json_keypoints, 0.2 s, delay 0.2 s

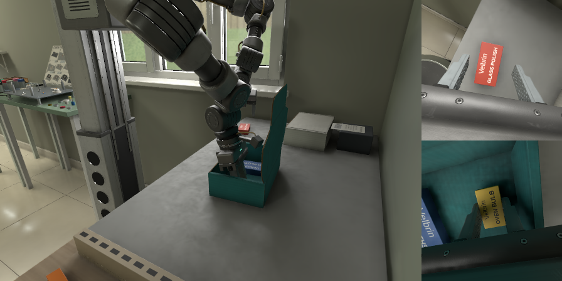R 480 -150 826, 26 -1 -97, -6 -100 0, 32. L 372 331 892, -5 47 -88, 99 10 0, 70. Base. Camera 625 -751 1224, -34 86 -39, 94 35 -3
{"right": {"points": [449.1, -148.7, 941.4, 481.9, -124.0, 825.7, 478.7, -176.2, 825.4]}, "left": {"points": [377.4, 274.7, 997.6, 416.3, 335.7, 891.7, 326.7, 326.6, 891.9]}, "base": [0.0, 0.0, 0.000]}

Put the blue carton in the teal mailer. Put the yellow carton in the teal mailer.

{"right": {"points": [449.2, -149.9, 936.2, 482.3, -126.2, 820.6, 479.3, -175.9, 820.2]}, "left": {"points": [377.1, 277.6, 974.2, 415.5, 338.4, 868.1, 325.9, 329.0, 868.6]}, "base": [-0.1, 0.0, 0.000]}
